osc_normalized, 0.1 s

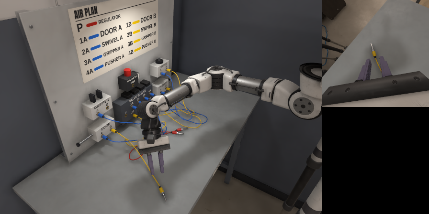R 611 362 910, -42 35 -84, 64 76 0, 25. Base. Camera 288 804 1576, 47 -67 -57, -82 -57 0

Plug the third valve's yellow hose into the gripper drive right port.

[-0.010, 0.011, -0.037, -0.011, -0.002, 0.051, 0.54, 0.000, 0.000, 0.000]
